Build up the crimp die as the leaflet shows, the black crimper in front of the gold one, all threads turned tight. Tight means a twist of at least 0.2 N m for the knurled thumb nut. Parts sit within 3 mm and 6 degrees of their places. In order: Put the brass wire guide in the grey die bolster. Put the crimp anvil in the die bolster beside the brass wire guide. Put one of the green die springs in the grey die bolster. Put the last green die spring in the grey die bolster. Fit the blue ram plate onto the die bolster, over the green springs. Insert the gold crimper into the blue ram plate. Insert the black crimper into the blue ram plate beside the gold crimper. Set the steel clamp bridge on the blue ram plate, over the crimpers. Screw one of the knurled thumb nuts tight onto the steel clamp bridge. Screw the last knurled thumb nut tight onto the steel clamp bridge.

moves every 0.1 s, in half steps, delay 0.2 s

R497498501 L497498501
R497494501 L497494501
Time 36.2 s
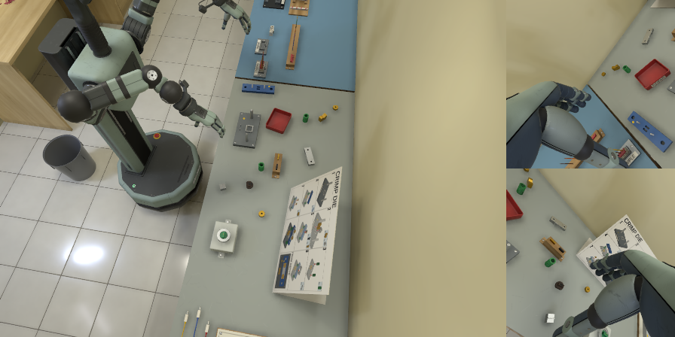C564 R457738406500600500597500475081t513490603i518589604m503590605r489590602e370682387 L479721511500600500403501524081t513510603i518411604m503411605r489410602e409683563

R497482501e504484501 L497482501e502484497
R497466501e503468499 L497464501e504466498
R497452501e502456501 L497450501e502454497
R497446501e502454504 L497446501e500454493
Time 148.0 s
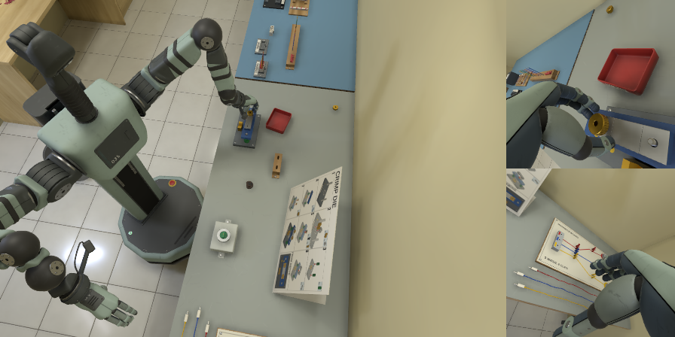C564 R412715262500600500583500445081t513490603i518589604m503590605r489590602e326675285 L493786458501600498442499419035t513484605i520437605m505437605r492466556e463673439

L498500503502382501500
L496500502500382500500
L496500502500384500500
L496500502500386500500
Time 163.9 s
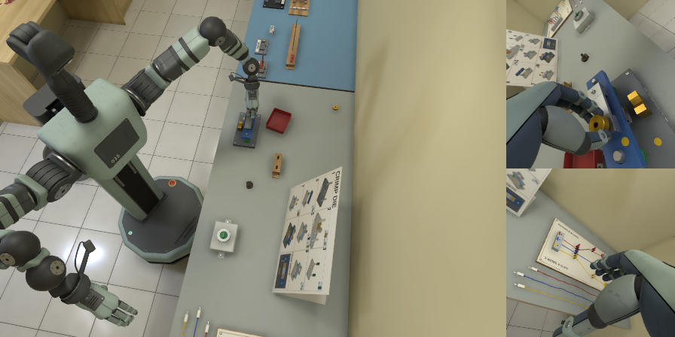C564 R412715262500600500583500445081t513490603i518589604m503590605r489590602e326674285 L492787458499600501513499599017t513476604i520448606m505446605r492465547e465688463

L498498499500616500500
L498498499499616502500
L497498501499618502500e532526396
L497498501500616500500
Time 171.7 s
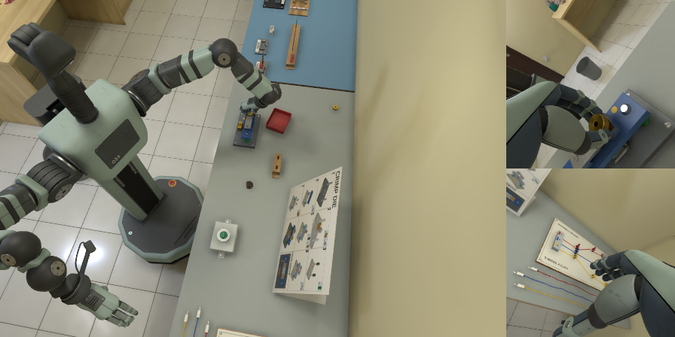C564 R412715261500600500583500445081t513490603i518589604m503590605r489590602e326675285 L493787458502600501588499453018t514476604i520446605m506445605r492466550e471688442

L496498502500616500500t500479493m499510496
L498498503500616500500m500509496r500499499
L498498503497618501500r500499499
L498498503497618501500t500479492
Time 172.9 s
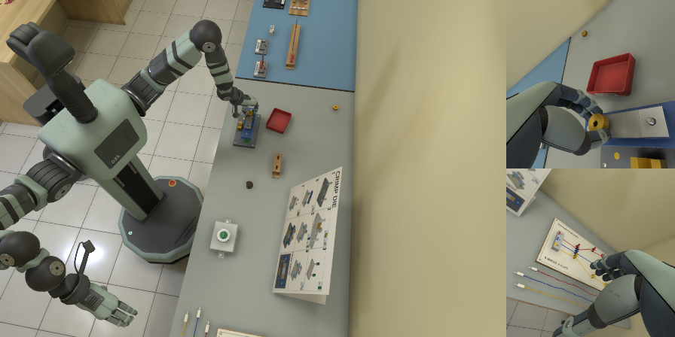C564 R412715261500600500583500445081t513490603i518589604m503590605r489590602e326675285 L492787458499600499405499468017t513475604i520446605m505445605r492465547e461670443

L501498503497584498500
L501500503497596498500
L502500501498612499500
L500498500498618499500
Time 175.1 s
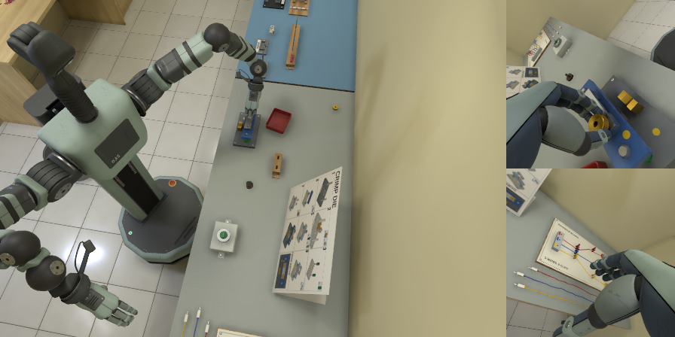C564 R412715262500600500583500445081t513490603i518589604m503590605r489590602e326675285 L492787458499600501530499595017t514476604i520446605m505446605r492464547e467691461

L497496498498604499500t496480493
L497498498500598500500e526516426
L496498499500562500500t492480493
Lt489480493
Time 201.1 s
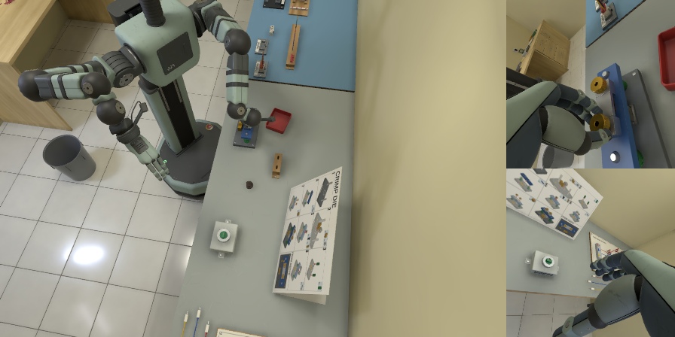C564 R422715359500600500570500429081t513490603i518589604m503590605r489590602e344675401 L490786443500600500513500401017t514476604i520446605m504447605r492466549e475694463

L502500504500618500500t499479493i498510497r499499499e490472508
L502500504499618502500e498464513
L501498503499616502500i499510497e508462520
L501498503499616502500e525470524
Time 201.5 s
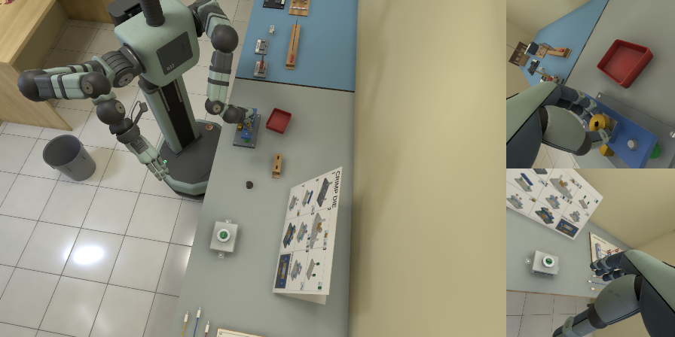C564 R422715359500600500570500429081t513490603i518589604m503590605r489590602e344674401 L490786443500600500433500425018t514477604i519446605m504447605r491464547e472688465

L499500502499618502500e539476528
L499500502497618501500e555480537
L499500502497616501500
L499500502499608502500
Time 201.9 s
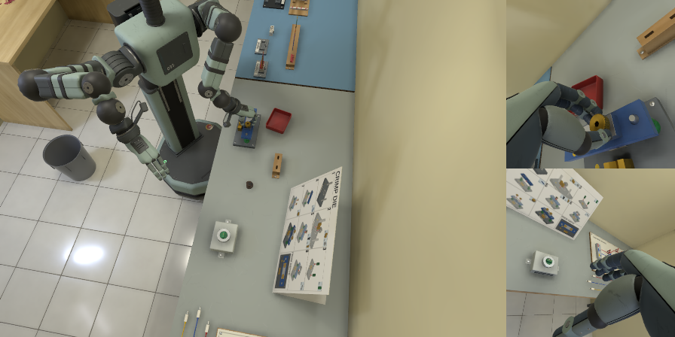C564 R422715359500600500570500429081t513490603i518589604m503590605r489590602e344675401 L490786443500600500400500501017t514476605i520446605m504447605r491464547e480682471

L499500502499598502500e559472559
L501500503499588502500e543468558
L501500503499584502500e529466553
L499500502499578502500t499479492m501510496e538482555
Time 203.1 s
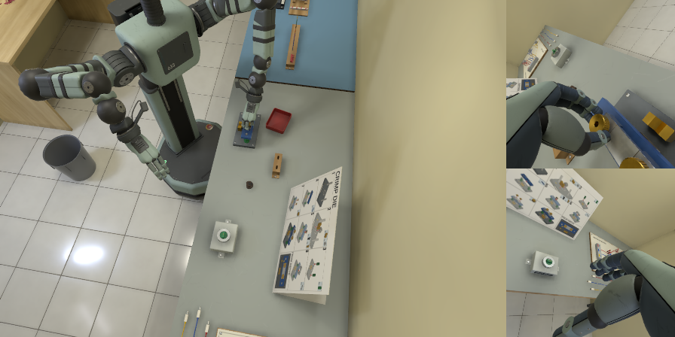C564 R422715360500600500570500429081t513490603i518589604m503590605r489590602e344675401 L490786443499600501547500588018t512476604i520446605m506446606r491464547e507679498

L499500502500616500500
L498500503500618500500
L498500503500618500500
L498500503500618500500
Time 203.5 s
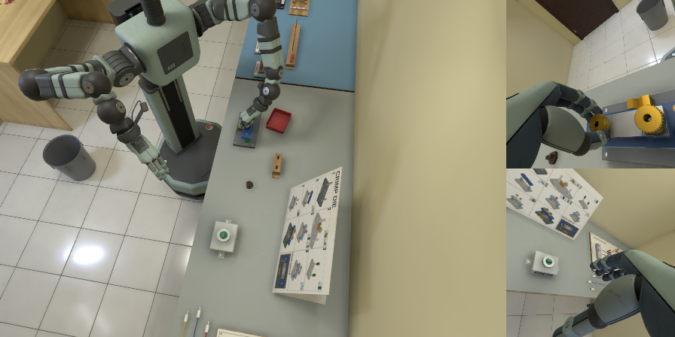C564 R422715360500600500570500429081t513490603i518589604m503590605r489590602e344675401 L490786443500600500597500523018t512476604i520446605m506446605r491464547e501685486

L498500503500616500500t502479493i498511496
L498500503500608500500
L498500503500594500500
L499500502499566502500
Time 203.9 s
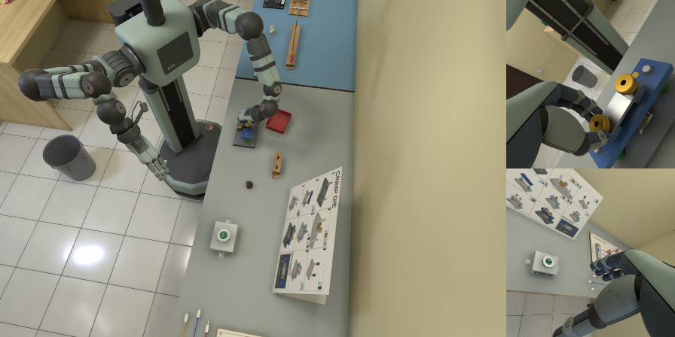C564 R422715359500600500570500429081t513490603i518589604m503590605r489590602e344675401 L490787443501600500582500442018t512476604i520446605m506446605r491464547e486690470

L501498503500530500500
L501500503500508500500
hold
Lt502482494i498509497m499509497
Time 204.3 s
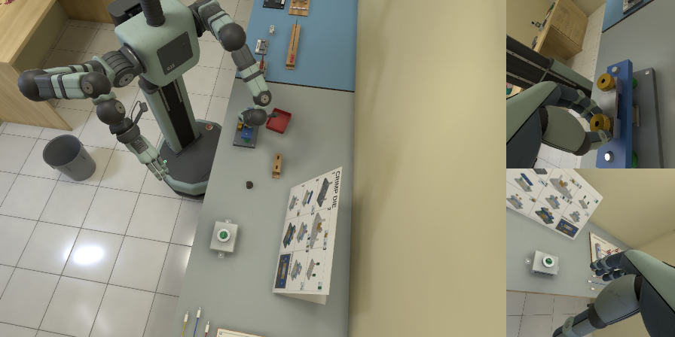C564 R422715359500600500570500429081t513490603i518589604m503590605r489590602e344675401 L490786443501600500553500415018t513476604i520446605m506446605r491464547e478692465

Lt501491498i499505499m500504499
L498498503500498500500t500499500i501500500m501500500
L498500503500496500500t500501500i501500500m501500500
L501500503i500499500m500499500
L501500503498496499500t500500499
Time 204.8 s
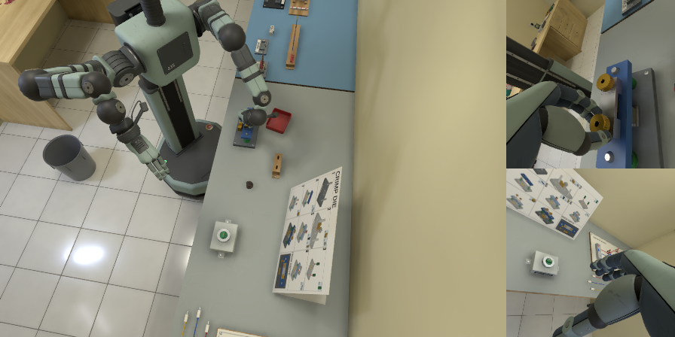C564 R422715359500600500570500429081t513490603i518589604m503590605r489590602e344675401 L489786443500600501553500415020t513478605i521445605m506445606r491464547e479692465

L501500503498496499500t500501500i499499500m500499500
L501500503500480500500t500505500i499495500m500495500
L501500503500450500500t500507500i500493500m499491499r500501504
L501498506500420500500t500505500m499493499
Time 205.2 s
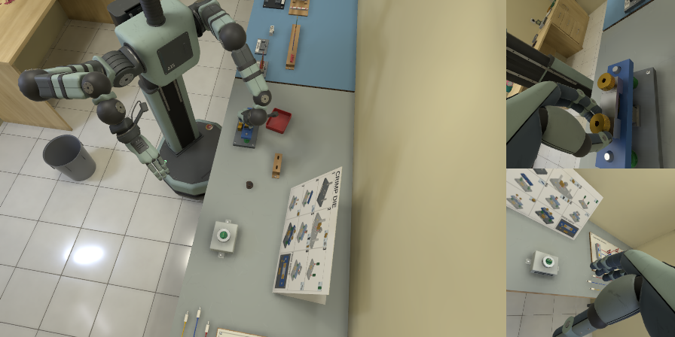C564 R422715359500600500570500429081t513490603i518589604m503590605r489590602e344675401 L489787443501600500556500417023t513479604i520443605m506444606r491464547e480691466

L501498506500400500500t500502500i500498500m499497500r500500505
L501498503500390500500r500501505
L499498502500384500500
L498498503500386500500r501501503e557474577
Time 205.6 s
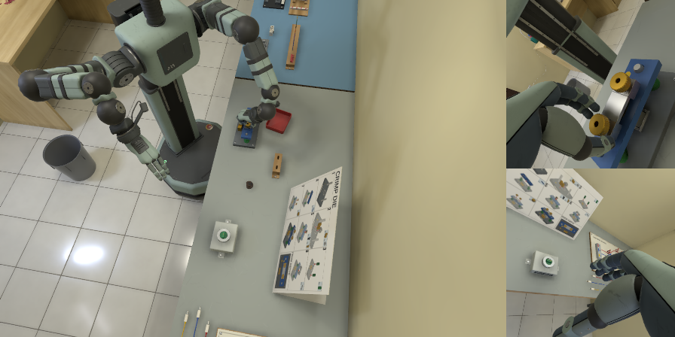C564 R423715359500600500570500429081t513490603i518589604m503590605r489590602e344675401 L490787443501600501594500465035t513484605i520437605m505437605r491465552e496688478

L499498502500386500500
L499498502501386498500
L499498502501384498500
L500498500501382498500
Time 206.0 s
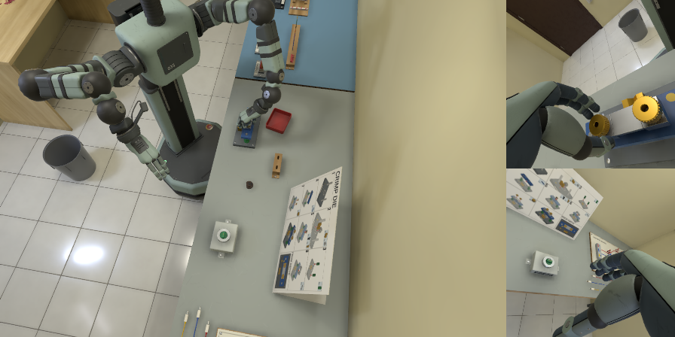C564 R422715360500600500570500429081t513490603i518589604m503590605r489590602e344675401 L490787443500600501589500546035t513484605i520438605m505437606r492466555e505682493

L502500501499384497500
L502500501499388497500
L502498501498396499500e479486481
L502498501500402500500e480498472
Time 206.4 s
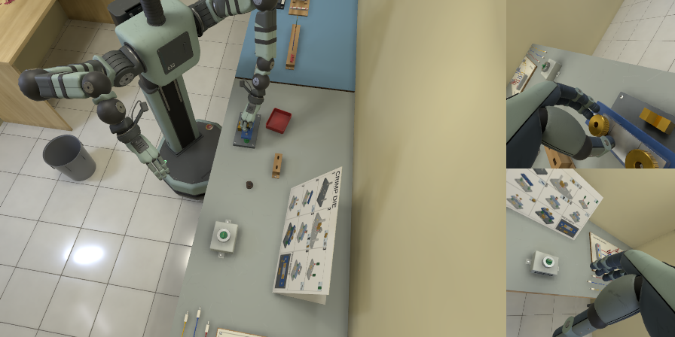C564 R422715360500600500570500429081t513490603i518589604m503590605r489590602e344675401 L490787443500600501524499597035t513484605i520438605m505437606r492466555e505677498

L502498501499414497500e463496451
L502498501499422497500
L500498500501426498500e439504425
L500500500500420500500e461528435
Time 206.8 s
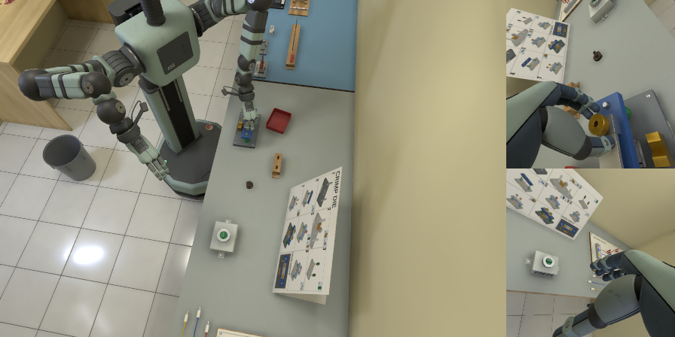C564 R423715360500600500570500429081t513490603i518589604m503590605r489590602e344675401 L490787443499600500459499591035t513484605i520438605m505437606r492466555e496675489

L502500501500412500500e459536436
L503500502501404498500
L502498504502396497500
L499498504499388497500
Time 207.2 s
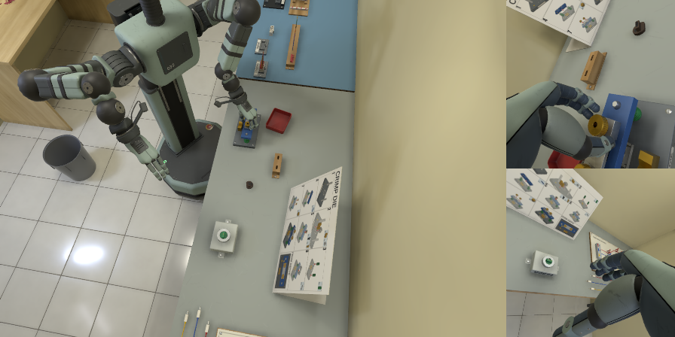C564 R422715359500600500570500429081t513490603i518589604m503590605r489590602e344675401 L490786442499600500415499553035t513484605i520438605m505437606r492466555e486680475

L499500504499382497500
L502500504501382498500
L501500506500382500500e476538472
L501500506500382500500e473534475
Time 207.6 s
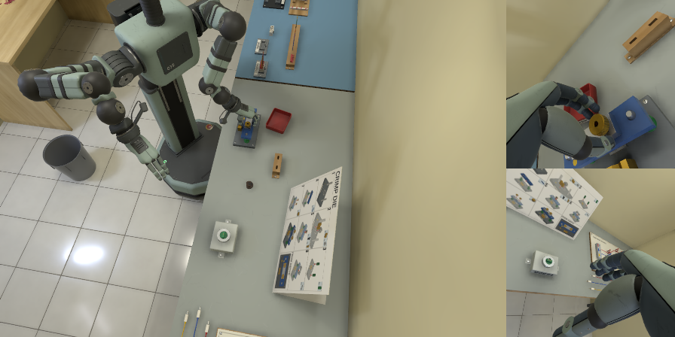C564 R422715359500600500570500429081t513490603i518589604m503590605r489590602e344675401 L490786443500600499403500475035t513484605i520438605m505437606r492466555e478687467

L499500504501386498500e478536478
L498498503500386500500e491534484
L498498503500386500500e506532492
L499498504500384500500e528530502
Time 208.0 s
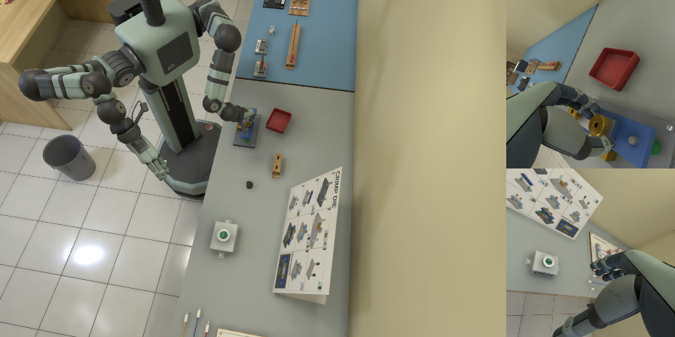C564 R422715359500600500570500429081t513490603i518589604m503590605r489590602e344675401 L490787443501600500455500411035t513484605i520438605m505437606r492466555e474694463

L499500504502384501500e555524518
L499500504500384500500
L498500506500386500500e611530560
L498498506500392500500
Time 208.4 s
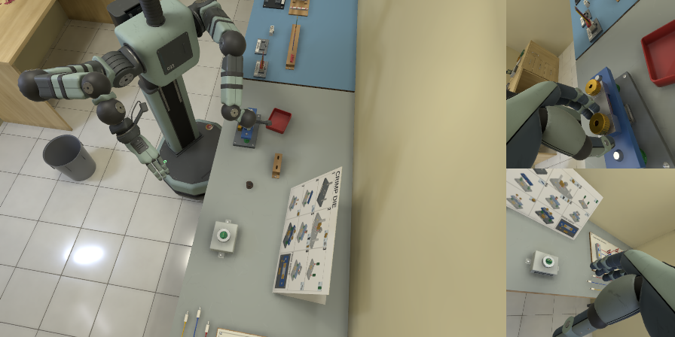C564 R422715359500600500570500429081t513490603i518589604m503590605r489590602e344675401 L490787443501600500537500407035t513484605i520438605m505437606r492466555e486699467

L499498504500408500500
L499498504500428500500
L498498503500460500500e539534543
L499498502500486500500
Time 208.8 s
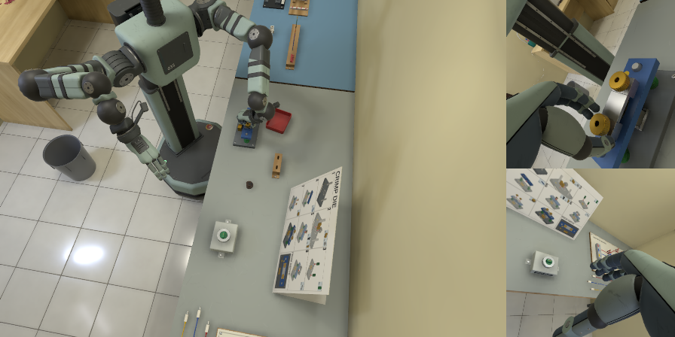C564 R423715360500600500570500429081t513490603i518589604m503590605r489590602e344675401 L490787443501600500589500455035t513484605i520438605m505437606r492466555e508707484

hold
hold
hold
Le496508495
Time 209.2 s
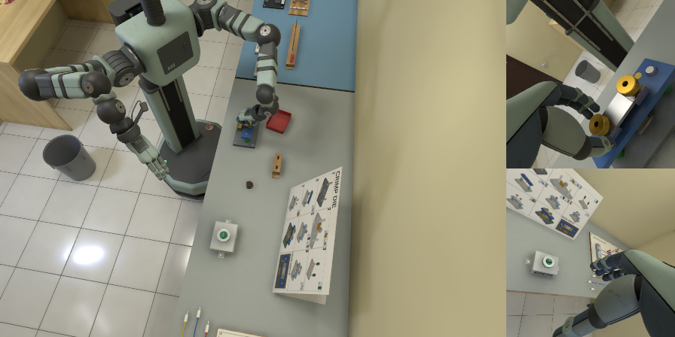C564 R422715359500600500570500429081t513490603i518589604m503590605r489590602e344675401 L490787443500600501594500466035t513484605i520438605m505437606r492466555e509709486

Le499518494
Lt500498500i500502500m500503500
Lt500495500i500505500m500506500
Lt500495500i500505500
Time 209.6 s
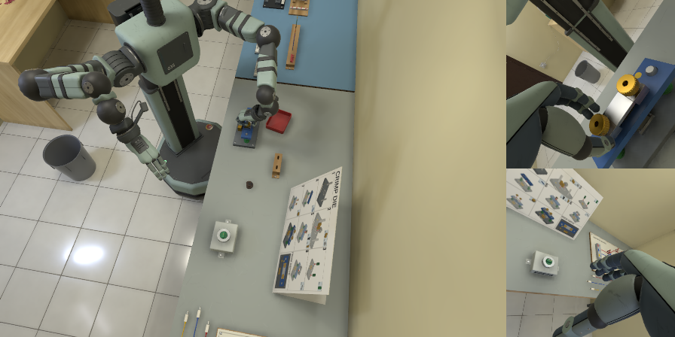C564 R422715360500600500570500429081t513490603i518589604m503590605r489590602e344675401 L490787443500600500594500466035t513484605i520438605m505437606r492466555e510711485

Lt500495500i500505500m500506500
Lt500495500i500505500m500506500
Lt500495500i500505500m500506500
Lt500499500i500501500m500502499
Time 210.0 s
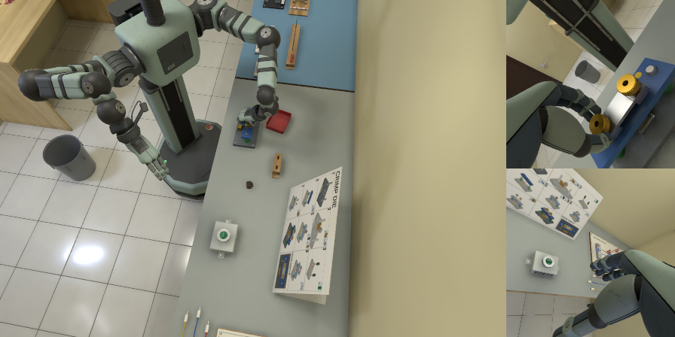C564 R422715359500600500570500429081t513490603i518589604m503590605r489590602e344675401 L490787443500600500594500466023t513479605i520444605m505444606r492466555e509711485

Lt501492498i499504499m500505498r500500499
Lt501483495i499508497m500508496r500500497
Lt502478492i499511496m500511495
L498498503500504500500t502480493
L498498503500532500500t502479492i498511496m499512495r500500498e466470458
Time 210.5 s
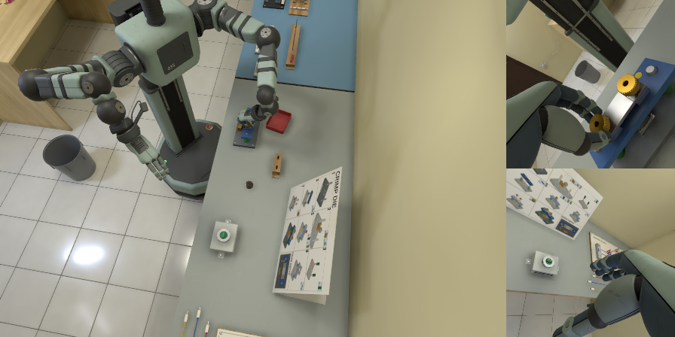C564 R422715359500600500570500429081t513490603i518589604m503590605r489590602e344675401 L490787443500600500594500466018t513477604i520446605m505446606r492466553e509711485

L498498506500564500500t502479493i498511497r500500498
L498498503500590500500m500511496r500500498
L498498503500608500500r500500498
L499498504497616501500
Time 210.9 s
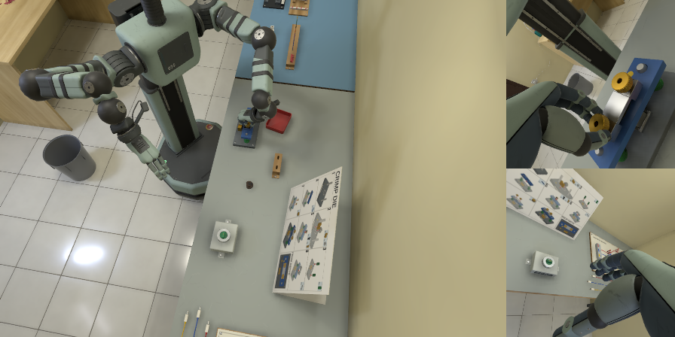C564 R423715360500600500570500429081t513490603i518589604m503590605r489590602e344675401 L490787443500600500579500439017t513476604i521447605m504447605r492466551e496704473

L501498506499616502500r500500498
L501498506500618500500
L502500504500616500500e445464489
L502498504499616502500t500479492i497511496r499499499e472462503
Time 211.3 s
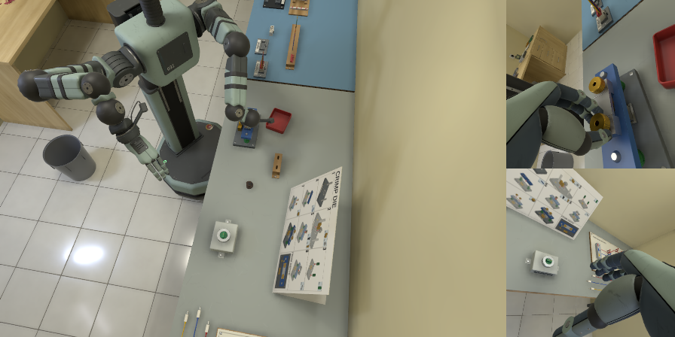C564 R422715359500600500570500429081t513490603i518589604m503590605r489590602e344675401 L489787443500600500508500400017t514476604i521446605m505447606r492466549e476696463

L501498503499618502500e492462512
L501498503499618502500e500462514
L501498503499616502500e511464519
L499498502497614501500r500499499e525470524
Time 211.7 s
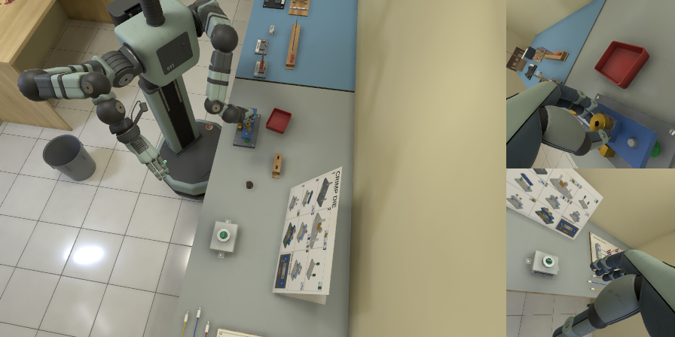C564 R422715359500600500570500429081t513490603i518589604m503590605r489590602e344674401 L490787443500600500430500429018t514477604i520446605m505447606r491465548e473688465

L500498500497618501500e538474530
L500498500499616502500
L500498500499614502500
L499498502499604502500
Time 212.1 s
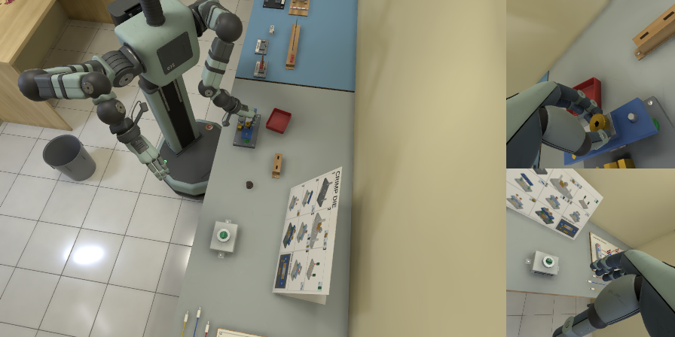C564 R422715360500600500570500429081t513490603i518589604m503590605r489590602e344675401 L490787443500600500400500506018t514477604i520447605m505447606r491464547e479681471

L499498502497594501500e552472555
L499500502499588502500t499484495i499508498m499509496e536466553
L498498503499582502500t499485496i499507498m500508497e541476557
L496498502499576502500t499483494i499508497m500509496
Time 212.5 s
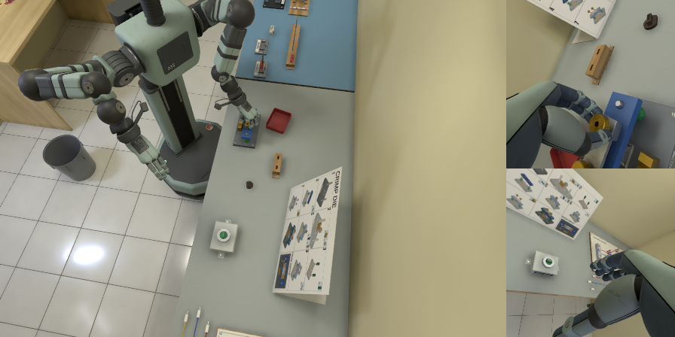C564 R423715359500600500570500429081t513490603i518589604m503590605r489590602e344675401 L490787443500600500430500571018t514477604i520447605m505447606r491464547e488674481

L499498502499576502500t500480494i498510497m500510496
L499500502499582502500t501479493i498510497m500512495
L499498502499590502500
L499498502499598502500
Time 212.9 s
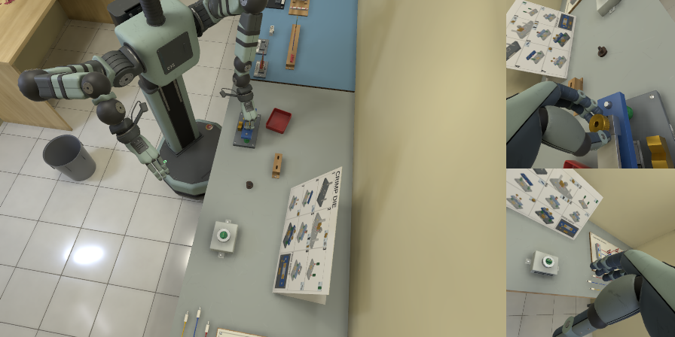C564 R423715359500600500570500429081t513490603i518589604m503590605r489590602e344675401 L490787443500600501478499598018t512476604i520447605m505446606r491464547e502675495

L497500501499608502500m499511495
L496498502497616501500
L498498503497618501500
L498498503499618502500
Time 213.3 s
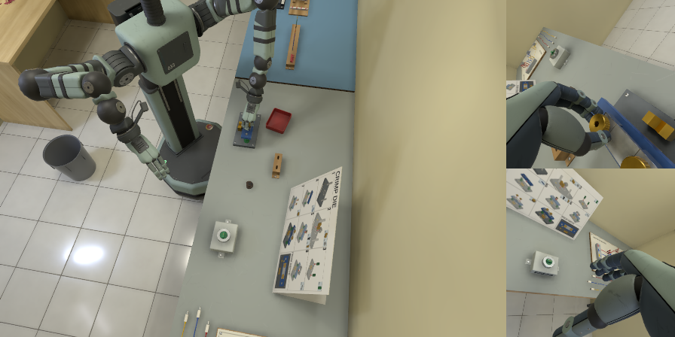C564 R422715360500600500570500429081t513490603i518589604m503590605r489590602e344675401 L490787443500600501549499587018t512477604i520447605m505447605r491464547e507680499

L498498503500618500500
L498498503500618500500
L498498503500616500500
L498498503500616500500
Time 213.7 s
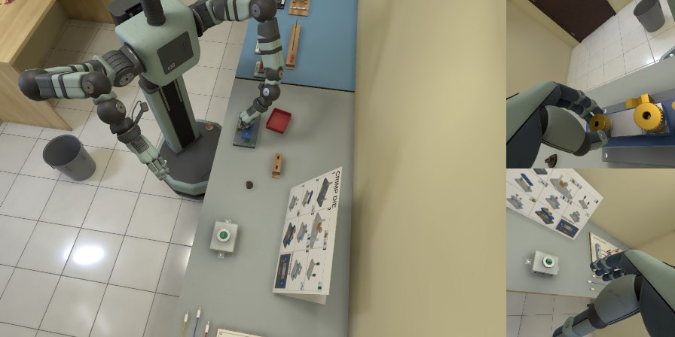C564 R423715359500600500570500429081t513490603i518589604m503590605r489590602e344675401 L490787443500600500598500520017t512476604i520447605m505447605r491464547e501685485

L498498503500616500500
L498498503499606502500
L499498504499592502500
L499498504500562500500
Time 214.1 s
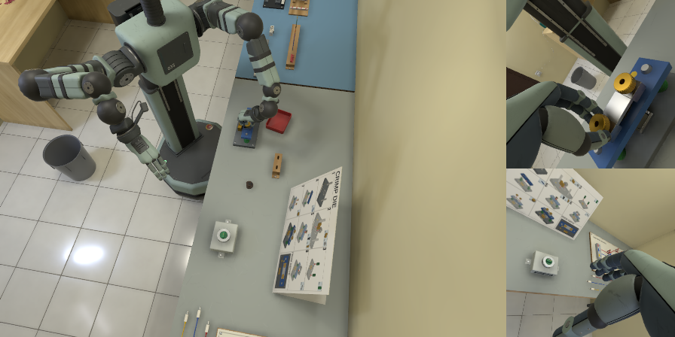C564 R422715359500600500570500429081t513490603i518589604m503590605r489590602e344675401 L490787443501600500580500441017t513476604i520447605m505447605r491464547e486690470

L499498504501528498500
hold
hold
hold
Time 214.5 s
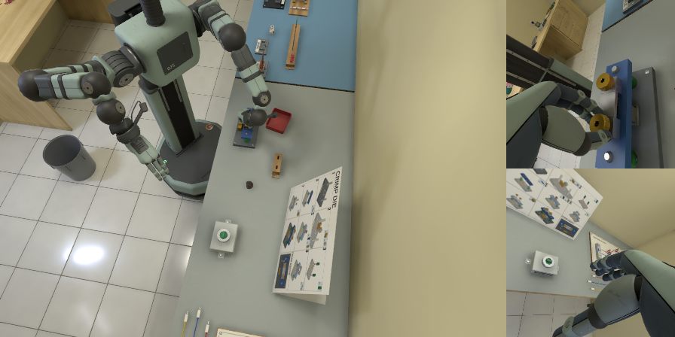C564 R422715359500600500570500429081t513490603i518589604m503590605r489590602e344675401 L489787443501600500553500415017t513476604i520447605m505447605r491464547e478692465

Lt502479492i498511496
Lt501485495i498508497m500507497
Lt500495499i499502499m500502499
L499498504500498500500t500501500i500499500m500499500
hold
L499498502499496502500i500499500m500499500
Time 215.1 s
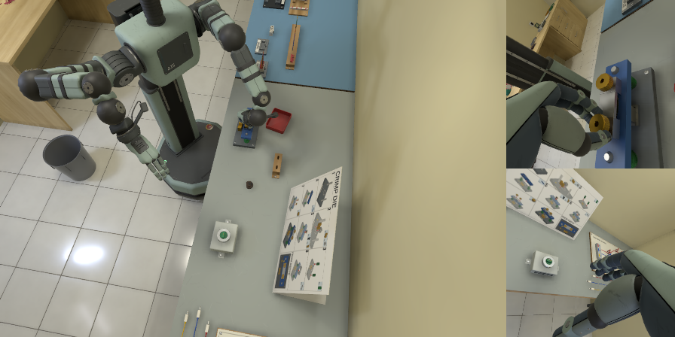C564 R422715359500600500570500429081t513490603i518589604m503590605r489590602e344675401 L489787443501600500553500415019t513478604i520446605m505446606r491464547e478691465

Lt500501500i500499500
L501500503500488500500t500503500i500496500m500497500
L499500504501462498500t500507500i500492500m500493500r500501503
L499500504500432500500t500505500r500501504
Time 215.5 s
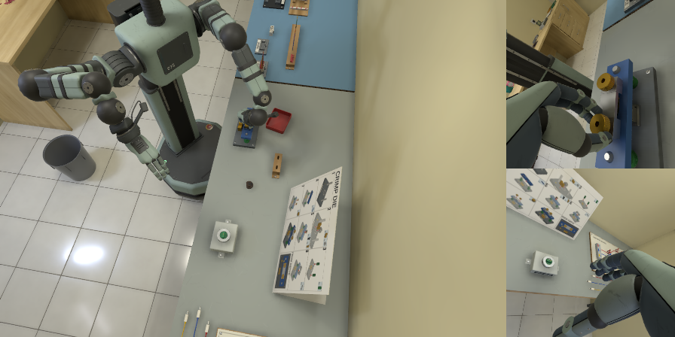C564 R422715360500600500570500429081t513490603i518589604m503590605r489590602e344675401 L489787443500600500555500417023t513479605i521444605m505444606r491464547e480691466

L501498503498408499500t500503500i499496500r500500505
L501498503498392499500r500501505
L501498503500386500500
L498498503500384500500r500501503e566478581
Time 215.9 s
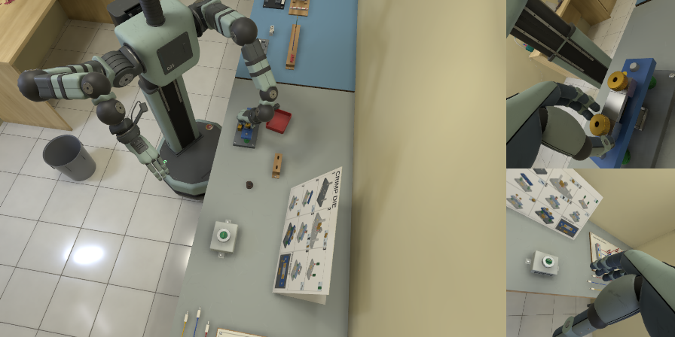C564 R422715359500600500570500429081t513490603i518589604m503590605r489590602e344675401 L490787442501600500590499457035t512484605i520437605m505438606r491465551e494688476

L499498502500384500500m501500499
L499498502500386500500
L501498503500386500500
L502498501501384498500
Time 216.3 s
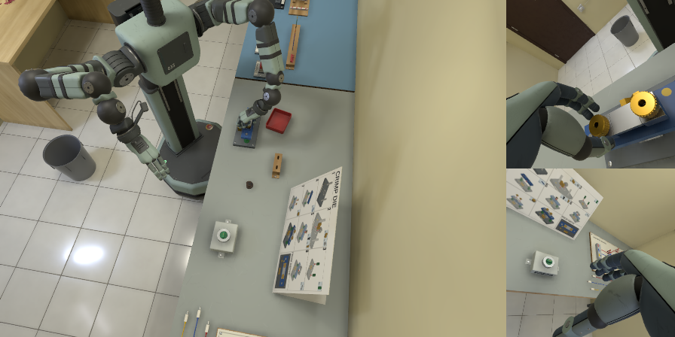C564 R422715360500600500570500429081t513490603i518589604m503590605r489590602e344675401 L490787443500600501592500539035t512485605i520437605m505438605r491466555e505683493

L502498501501384498500
L500500500501388498500
L502500501501396498500
L502498501499406497500e472486467
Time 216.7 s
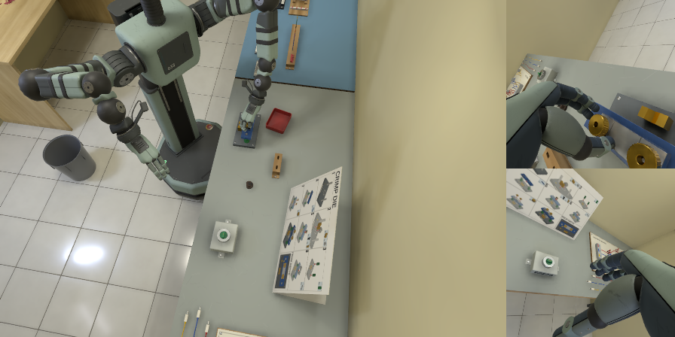C564 R422715360500600500570500429081t513490603i518589604m503590605r489590602e344675401 L490787443499600501532499595035t512485605i520437605m506438605r491466555e506678500

L500498500498414499500
L500498500498420499500
L500498500501424498500e426492424
L500498500501422498500e447514435
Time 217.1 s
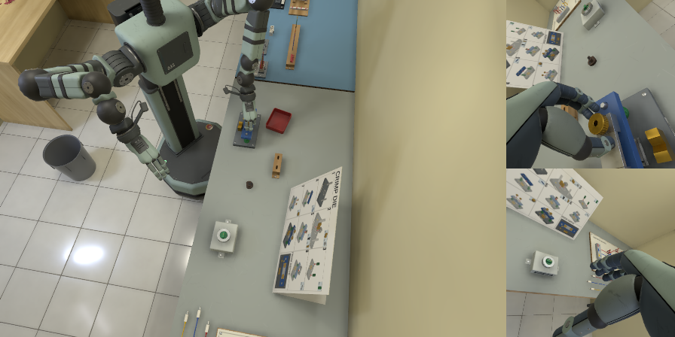C564 R422715360500600500570500429081t513490603i518589604m503590605r489590602e344675401 L490787443499600500467499594035t512485605i520437605m506438605r491466555e497674489

L501500503501416498500e461532440
L503498502498408499500
L503498502499396497500e439530437
L502498504501388498500
